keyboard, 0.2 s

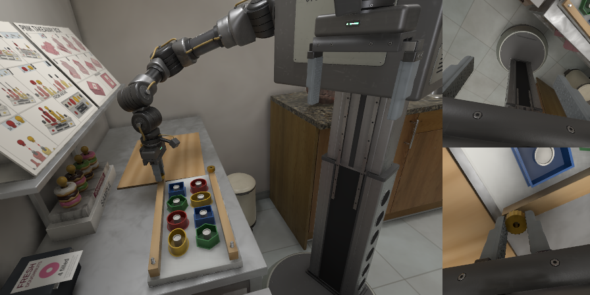R -255 439 714, 0 100 0, -6 0 -100, 26. L 185 111 350, 0 100 0, -61 0 79, 110. Base. Camera 506, -4 44 90, 100 8 0

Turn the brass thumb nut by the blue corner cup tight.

R> z15
